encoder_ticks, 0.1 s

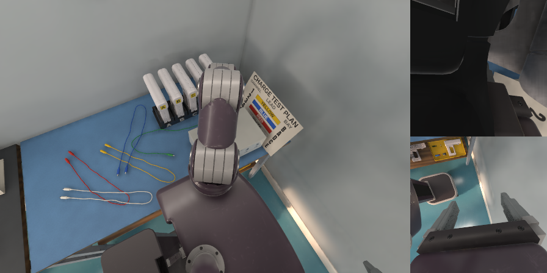R joints 14 -15 3 147 37 37 51, 303 -166 452, 32 29 -90, 95 -11 30, 94. L joints 57 57 58 41 -52 -4 89, 345 606 54, 29 34 -89, 95 0 31, 16. Torso joints 857. Base. Head 63 63. Camera -30 59 932, 21 40 -89, 89 -45 0
2212,1873,2077,3716,2468,2472,2630,94,2698,2699,2703,2518,1451,1998,3063,16,857,0,0,2048,2765,2764

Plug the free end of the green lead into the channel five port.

2213,1873,2077,3716,2468,2473,2627,94,2700,2690,2667,2576,1441,1997,3072,16,857,0,0,2048,2765,2764
